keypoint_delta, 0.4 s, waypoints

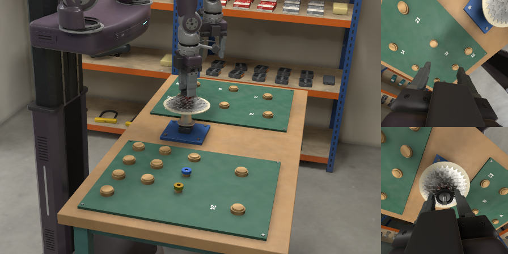R 16 643 1660, 0 100 0, -44 0 90, 50. L 97 596 1887, 1 100 0, -96 1 -26, 67. Base. Camera 793, 2 42 91, 100 -4 0

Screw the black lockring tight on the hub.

R501501500504499496495499503 L500500500 B500500500
